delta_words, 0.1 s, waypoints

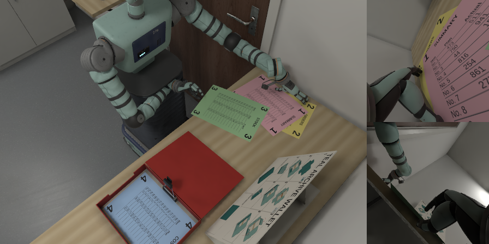R 10 1044 856, 71 38 -60, 31 -93 -21, 14, tips 13 21 105, 13 58 105, 5 36 63. L 430 1051 834, 20 95 24, -78 1 62, 81, tips 13 31 89, 18 -110 89, 3 -111 91. Base. Camera 1048, -6 83 56, 100 7 0

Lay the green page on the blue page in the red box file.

R right 19 near 14 close 5t500504499i500496499m500500499 L down 2 away 1 tipaway 0t501500500i501502502m500500500 B500500500
